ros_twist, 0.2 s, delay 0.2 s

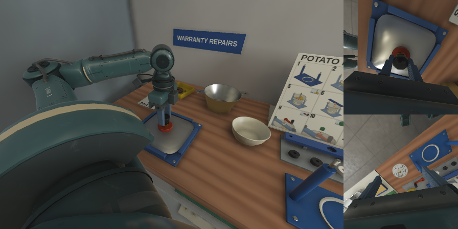R 432 -258 1054, 0 0 -100, 0 100 0, 110. L 284 404 871, 0 -1 -100, 88 48 -1, 37. Base. Head 55 38. Camera 79 71 1189, 46 65 -61, 82 -58 0

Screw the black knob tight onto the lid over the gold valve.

right_twist: {linear: {x: 0.000, y: 0.000, z: 0.000}, angular: {x: 0.00, y: 0.00, z: 0.00}}
right_gripper: {position: 0.110}
left_twist: {linear: {x: 0.000, y: 0.000, z: 0.000}, angular: {x: 0.04, y: 0.01, z: -2.07}}
left_gripper: {position: 0.000}
cmd_vel: {linear: {x: 0.000, y: 0.000}, angular: {z: 0.00}}
head: {pan: 0.00, tilt: 0.00}
